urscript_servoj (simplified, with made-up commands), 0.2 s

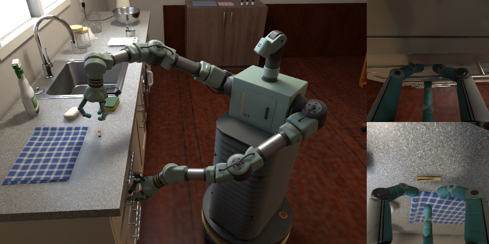R joints -51 140 39 50 -86 99 119, 600 -488 372, 16 -5 -99, 87 48 11, 40, tips 0 -28 133, 24 14 132, -24 14 133. L joints 61 -17 -86 43 -148 33 -39, 616 -287 40, 52 -60 -61, -42 -80 42, 22, tips 0 20 146, 16 -9 147, -16 -9 147. Torso joints 210. Camera 1093 447 1039, -61 -54 -57, -66 75 0
right: servoj([-0.8969, 2.4387, 0.6794, 0.8792, -1.5081, 1.7283, 2.0710])
right: rq_move(183)
right: set_thumb([0.000, -0.028, 0.133])
right: set_index([0.024, 0.014, 0.132])
right: set_middle([-0.024, 0.014, 0.133])
left: servoj([1.0676, -0.2987, -1.5010, 0.7445, -2.5879, 0.5740, -0.6753])
left: rq_move(215)
left: set_thumb([0.000, 0.020, 0.146])
left: set_index([0.016, -0.009, 0.147])
left: set_middle([-0.016, -0.009, 0.147])
set_torso([0.210])

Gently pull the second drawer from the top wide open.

right: rq_move(184)
right: set_middle([-0.024, 0.014, 0.132])
left: servoj([1.0567, -0.2932, -1.4924, 0.7508, -2.6185, 0.5552, -0.6536])
left: rq_move(230)
left: set_thumb([0.000, 0.016, 0.147])
left: set_index([0.011, -0.007, 0.147])
left: set_middle([-0.011, -0.007, 0.147])
